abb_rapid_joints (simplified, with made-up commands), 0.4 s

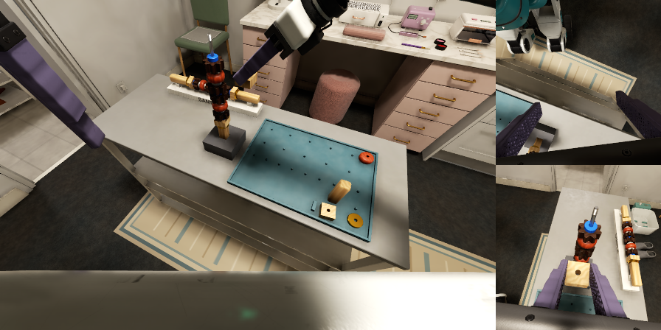R joints 109 35 -95 96 -71 52 -4, 535 7 1044, 28 60 -75, 91 -42 0, 37. L joints 145 63 -106 122 128 -106 66, 300 270 1084, 0 0 -100, -11 99 0, 128. Torso joints 300. Camera 142 0 1258, 57 0 -82, 0 -100 0
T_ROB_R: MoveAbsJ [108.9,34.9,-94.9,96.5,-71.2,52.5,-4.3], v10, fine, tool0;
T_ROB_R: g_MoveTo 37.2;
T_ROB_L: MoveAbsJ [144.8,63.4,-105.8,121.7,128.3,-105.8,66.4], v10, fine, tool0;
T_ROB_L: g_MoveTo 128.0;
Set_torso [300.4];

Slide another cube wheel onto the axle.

T_ROB_R: MoveAbsJ [113.2,25.4,-89.5,78.5,-61.1,63.2,-14.6], v300, fine, tool0;
T_ROB_R: g_MoveTo 0.4;
T_ROB_L: MoveAbsJ [144.9,63.3,-105.8,121.5,128.3,-105.9,66.3], v10, fine, tool0;
Set_torso [299.2];
